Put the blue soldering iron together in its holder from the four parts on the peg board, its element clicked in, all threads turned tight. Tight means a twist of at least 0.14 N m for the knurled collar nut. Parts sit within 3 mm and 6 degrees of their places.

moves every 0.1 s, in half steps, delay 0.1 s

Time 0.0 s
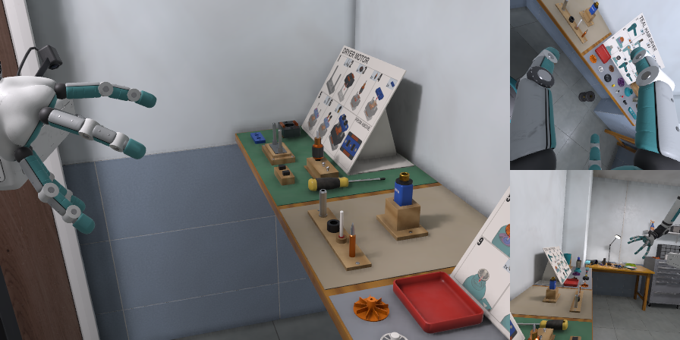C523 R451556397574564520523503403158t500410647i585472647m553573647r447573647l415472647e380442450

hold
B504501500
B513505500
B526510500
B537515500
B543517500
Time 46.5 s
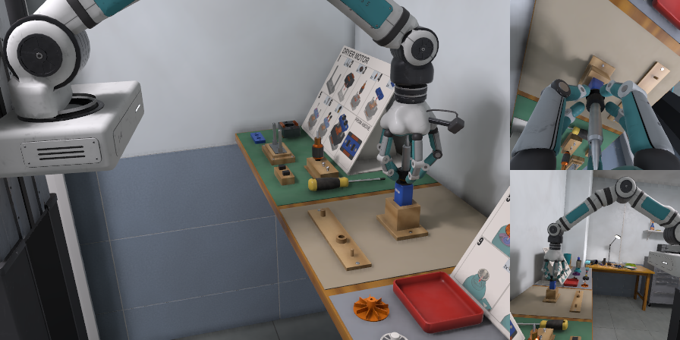C523 R571604487500600500401500517036t500473647i525492647m515521646r484521646l475492647e486485476

R499498498500494500500
hold
hold
R496498498500498500500t500503500i497501500m499498500r502498500l503501500
R498498497500496500500t500505500i495502500m498496500r503496500l505501500
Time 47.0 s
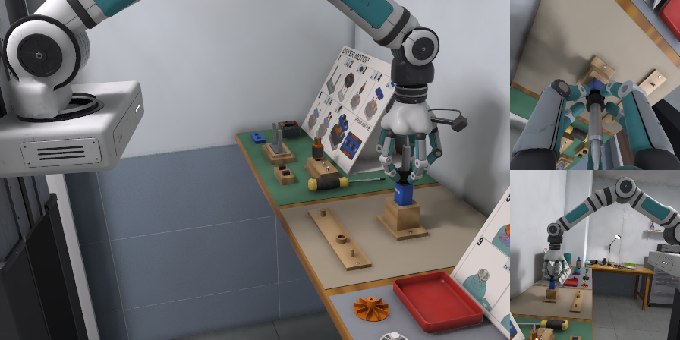C523 R571604487500600500401500510036t500473647i525492647m515521646r484521646l475492647e486485476

R499498498
R499498498502502499500t500505500i495502500m497496500r503496500l505501500
Rt500504500i496501500m497496500r503496500l504501500
R498498497500508500500t500502499i496501498m498497498r502497498l504501498
R499500498500530500500t500505497i491503495m495493495r505493495l509503495
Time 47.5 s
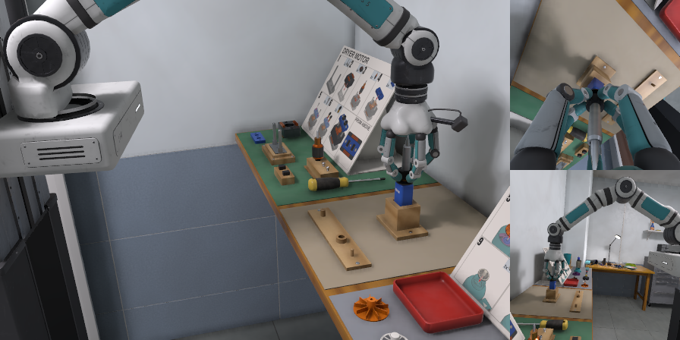C523 R571604487500600500400500510025t500480647i519494647m513517647r488517647l480494647e486485476

R499500498500554500500t500509495i487505492m491489492r508489492l514505492
R499498498500578500500t500509495i487505492
R496496498500594500500
R496496498500600500500l513503493
R499496498500602500500t500507496i488505493
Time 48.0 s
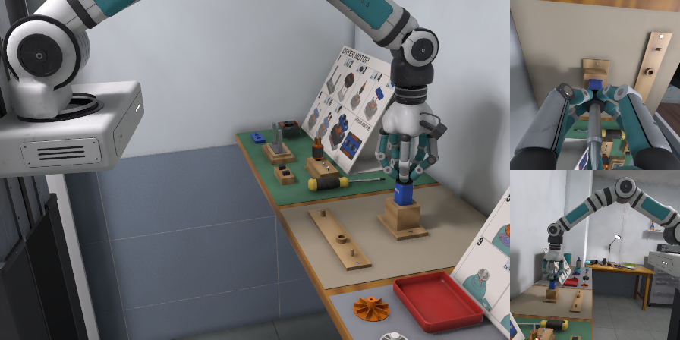C523 R571605487500600500428500570023t500481645i518494645m512516646r488516646l481495646e486485476

R499496498500602500500
R499496498500602500500
R499496498500602500500
R499496498500602500500
R499496498500602500500
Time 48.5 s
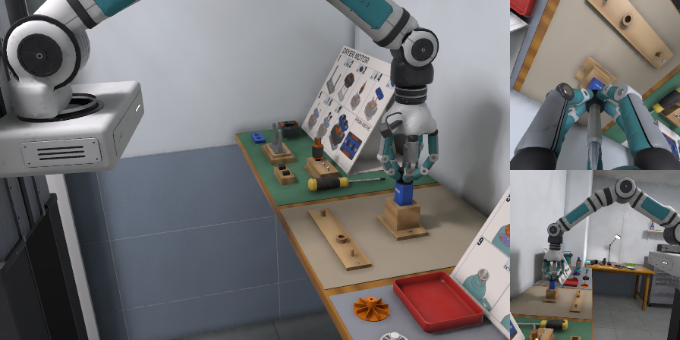C523 R571605487500600500518500598023t500481645i518494646m512516645r488516646l482494646e486485476

R499498498500602500500
R499498498500602500500
R498496497500602500500
R498496497500602500500m491491493r507489493l514502492
R499498498502602499500
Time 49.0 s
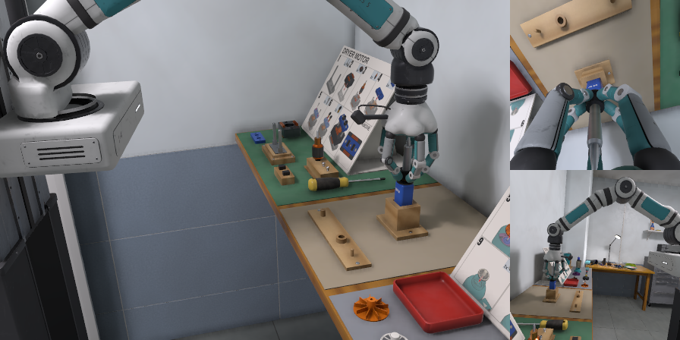C523 R571605487500600500592500540023t500481645i518494646m512516645r488516646l482494646e487485476

R499498498502602499500
R496496498500602500500
R499496498500602500500
R499496498500602500500
R498498497500602500500
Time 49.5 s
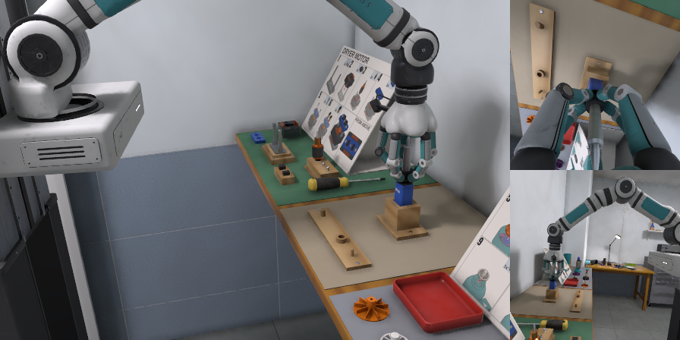C523 R571605487500600500584500446022t500481645i518494645m512516645r488515645l482493646e487485476

R498498497500602500500
R498496497500602500500
R499496498500602500500i489505494r508491494l513504493
R499496498500602500500
R496498498499602498500
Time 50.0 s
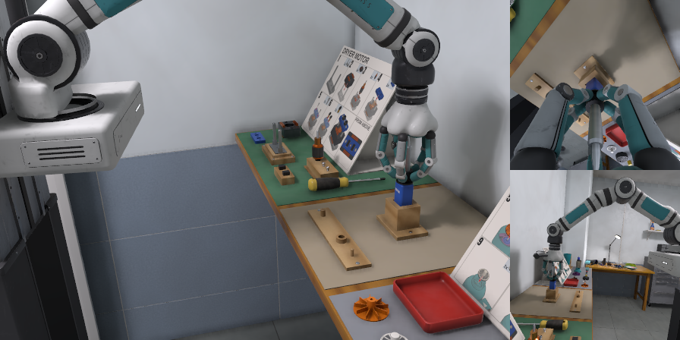C523 R571605487499600500502500400022t500481645i518494645m512516645r488515645l482494646e487485476

R496498498499602498500
R499496498500600500500
R499496498500600500500
R499496498500590500500
R499496498500574500500
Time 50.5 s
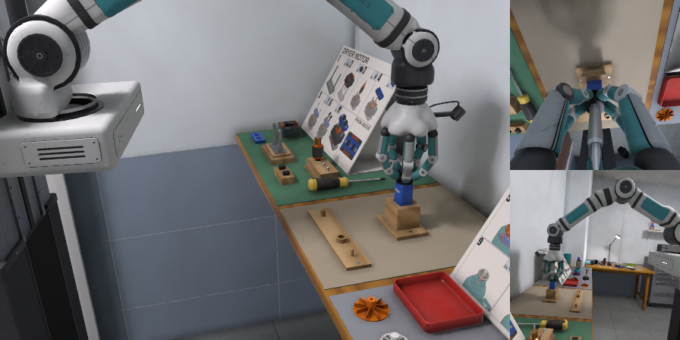C523 R571605487500600500419500441023t500481645i518494646m512516645r488516645l481494646e487485476

R498496497500548500500
hold
hold
R499496498499500498500
hold
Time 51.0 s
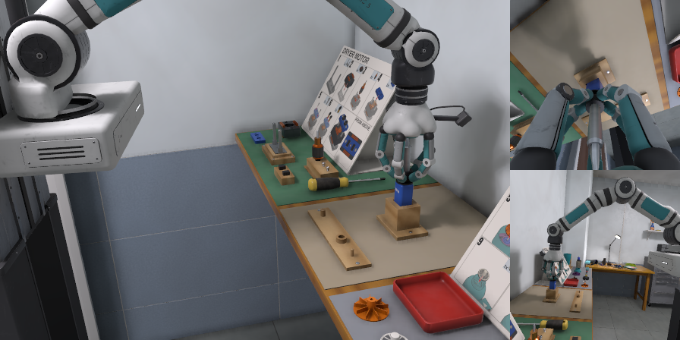C523 R571605487500600500406500466023t500481645i518494646m512516645r488516645l481494646e487485476

Rt500505497i492503496m494494496r505493496l509502495
Rt500501499i498501499m499499499r501498499l502501499
R497496499500498500500t500499500i501500500m500501500r500501500l499500500
Rr500501500
R498496497500494500500t500499500i501500500m500501500r500501500l499500500
R498496497502470499500t500499500r500501500
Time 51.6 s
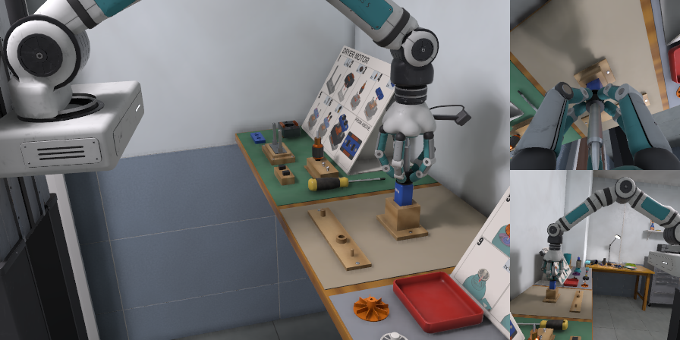C523 R571605487500600500406500465026t500480645i519494646m513517646r487517646l480494646e487485476

R499496498502440499500t500497500i503499500m502502500r498502500l497499500
R498498497500418500500r498502499
R498500497500404500500m501501500l498499500
R497498499500400500500t500499500i502499500m501501500l499499500
R497498499500398500500t500498501i502499500m501501500r500501501l498499500
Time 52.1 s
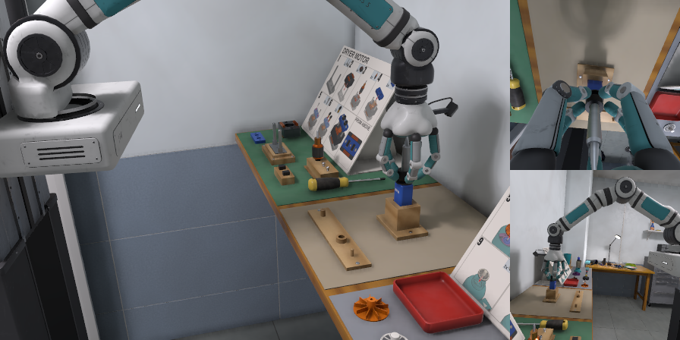C523 R571605487500600500443500418031t500477645i522493646m514519646r485519645l477493646e487485476

R498498497500398500500t500498501i502499500m501502500r500502501
R498498497500398500500t500498501m501502501
R499498498500398500500i502499501
R497498499500398500500t500499500r499501500
R497498499500398500500t500499500
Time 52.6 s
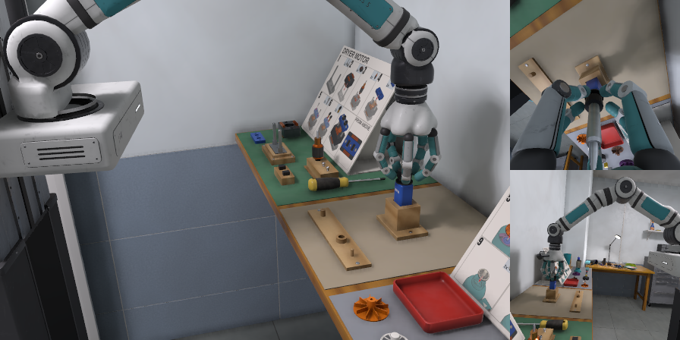C523 R571605487500600500545500411036t500474646i525492646m515521647r485521646l475492646e487485476

R499498498502400499500
R498498497502400499500
R498496497500398500500
R499496498500398500500
R499498498500398500500
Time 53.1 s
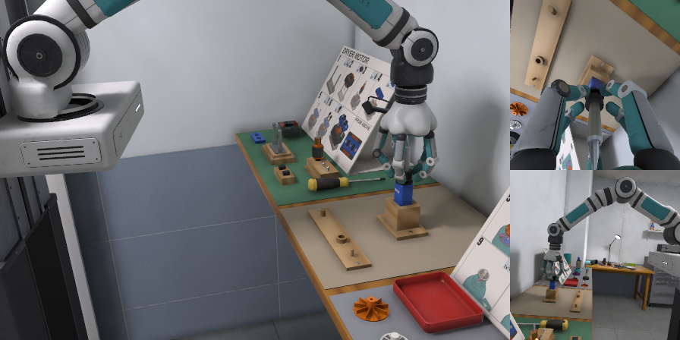C523 R571604487500600500599500487037t500474646i525492647m515521647r484522646l475492646e486485476

R498498497500398500500
R498498497500398500500
R497498499500398500500
R497498499500398500500
R499498498500398500500
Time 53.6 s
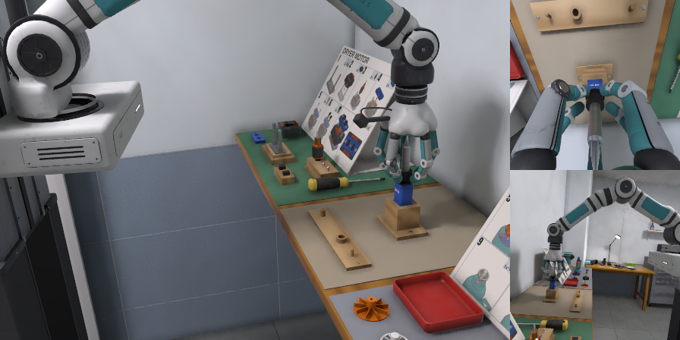C523 R571605487500600500566500575037t500474646i525492647m515521647r484522646l475492646e487485476

R498498497500400500500
R498498497502400499500
R499498498502398499500
R499498498499398498500
R497498499499398498500
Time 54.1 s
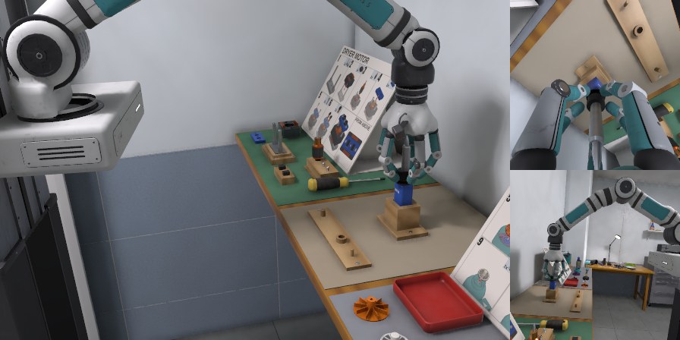C523 R571605487500600501484499599037t500474646i525492647m515521647r484522646l475492646e487485476

R497498499500398500500
R498498497500398500500
R498498497500400500500
R499496498502414499500
R499498498502432499500
